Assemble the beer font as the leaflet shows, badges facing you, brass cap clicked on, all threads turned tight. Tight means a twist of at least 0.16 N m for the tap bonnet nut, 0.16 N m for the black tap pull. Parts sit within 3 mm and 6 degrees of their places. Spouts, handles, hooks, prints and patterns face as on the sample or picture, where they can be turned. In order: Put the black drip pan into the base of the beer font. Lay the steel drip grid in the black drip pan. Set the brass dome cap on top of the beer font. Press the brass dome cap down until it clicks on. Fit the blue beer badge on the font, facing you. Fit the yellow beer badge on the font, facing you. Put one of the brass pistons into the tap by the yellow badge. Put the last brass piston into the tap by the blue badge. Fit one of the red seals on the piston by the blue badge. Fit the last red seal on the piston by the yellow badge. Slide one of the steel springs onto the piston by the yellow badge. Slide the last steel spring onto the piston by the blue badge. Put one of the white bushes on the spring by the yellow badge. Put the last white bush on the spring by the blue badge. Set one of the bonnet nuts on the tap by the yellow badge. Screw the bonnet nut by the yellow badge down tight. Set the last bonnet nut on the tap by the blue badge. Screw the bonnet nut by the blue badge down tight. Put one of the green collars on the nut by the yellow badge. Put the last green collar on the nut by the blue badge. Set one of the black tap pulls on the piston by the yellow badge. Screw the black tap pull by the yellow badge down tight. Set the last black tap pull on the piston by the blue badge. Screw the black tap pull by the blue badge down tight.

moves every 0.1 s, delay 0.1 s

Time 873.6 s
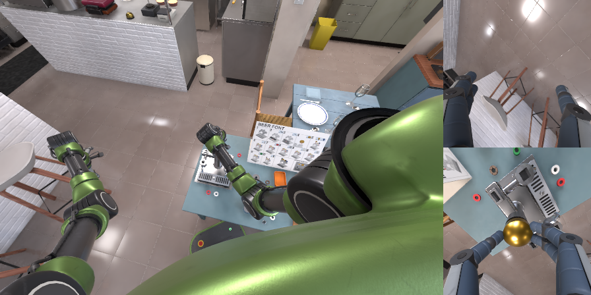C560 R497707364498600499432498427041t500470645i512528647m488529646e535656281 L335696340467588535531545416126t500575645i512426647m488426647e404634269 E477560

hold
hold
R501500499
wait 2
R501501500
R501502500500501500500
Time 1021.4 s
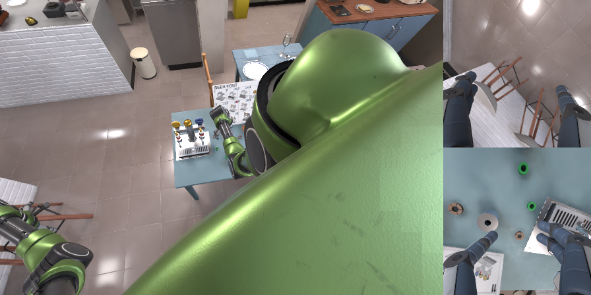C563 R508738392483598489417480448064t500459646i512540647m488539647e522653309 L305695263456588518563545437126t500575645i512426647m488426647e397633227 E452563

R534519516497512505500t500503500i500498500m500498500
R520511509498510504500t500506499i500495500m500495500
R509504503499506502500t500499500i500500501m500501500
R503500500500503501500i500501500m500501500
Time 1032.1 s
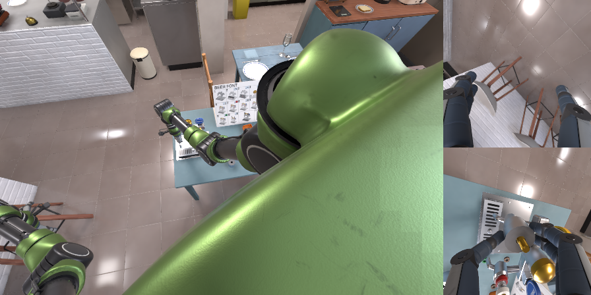C563 R435715378493596526471473592039t500472644i512528646m488528647e494642319 L305695263456588519563545437126t500575645i512426647m488426647e397633227 E452563

R500500502500569501500
R500500502500569501500
R500500502500569501500
R501500503501569501500
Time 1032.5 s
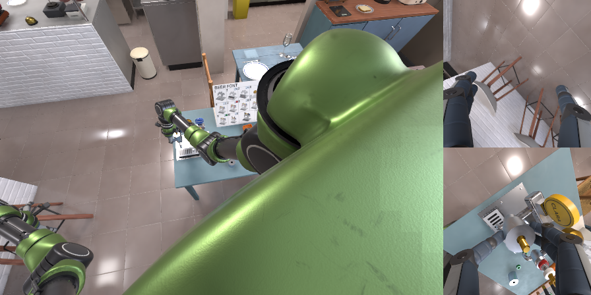C563 R435715378515596522547474584039t500472644i512528647m488528647e495642319 L305695263456588519563545437126t500575645i512426647m488426647e398633227 E452563

R502500503501569501500
R502500503501569501500
R503500503501569501500
R503500503501567500500
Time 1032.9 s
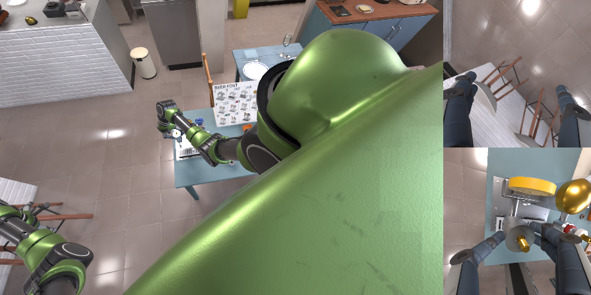C563 R435715378526596502596474512039t500472644i512528647m488528647e496644317 L305695263456588518563545437126t500575645i512426647m488426647e398633227 E452563

R504500503501559500500
R504500502501548500500
R503500501501530500500
hold
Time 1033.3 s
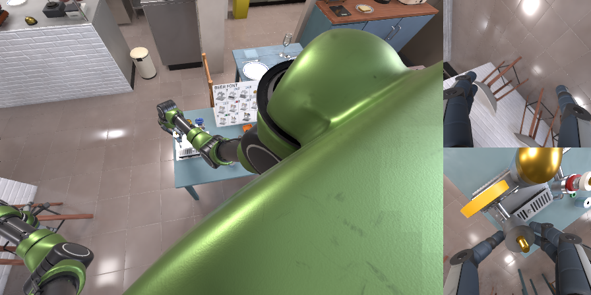C563 R435715378522597487585474455039t500472644i512528646m488528647e497644316 L305695263456588518563545437126t500575645i512426647m488426647e398633227 E452563

R503500500500505499500t500515497i500487497
hold
hold
R503500500500499499500t500512497i500490497m500490497
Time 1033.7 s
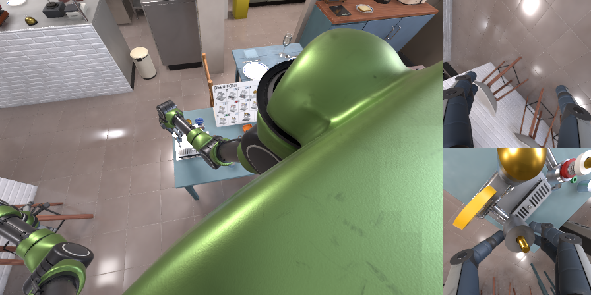C563 R435715379522597486583474451039t500472644i512527647m488528647e497644316 L305695263456588518563545437126t500575645i512426647m488426647e398633227 E452563

Rt500504499i500497499m500497499
R503500500500498499500t500499500i500501500m500501500
R503500500500496499500t500498500i500502500m500502500
R502500499500486499500t500497500i500503500m500503500
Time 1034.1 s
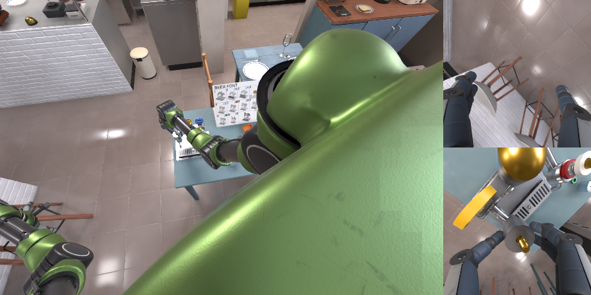C563 R435715379522597487584474452042t500470645i512529647m488529647e497644316 L305695263456588518563545437126t500575645i512426647m488426647e398633227 E452563

R502500498500473499500i500503500m500503500
R501499497500456499500t500498500
R501499497500444499500
R501499497500436500500
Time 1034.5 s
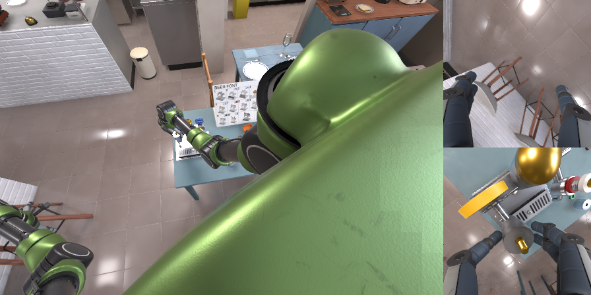C563 R435715378527596496595473485048t500466645i512531647m488532647e496644316 L305695263456588518563545437126t500575645i512426647m488426647e397633227 E452563

R501499497500433500500
R502499497500432500500t500501500
R502499497500432500500
R503499497500432500500
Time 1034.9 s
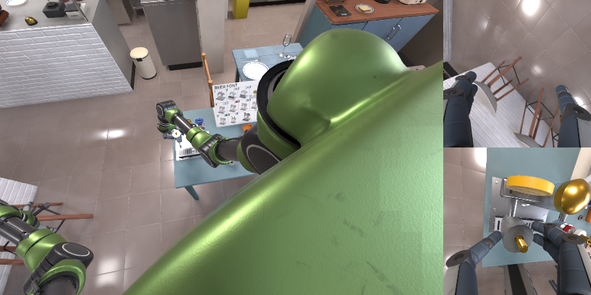C563 R435715378522596516577473558049t500466645i512532647m488532647e496643317 L305695263456588518563545437126t500575645i512426647m488426647e397633227 E452563

R503499498500432500500t500502500
R504499499500432499500t500501500
R503499500500432499500
R503499500500432499500
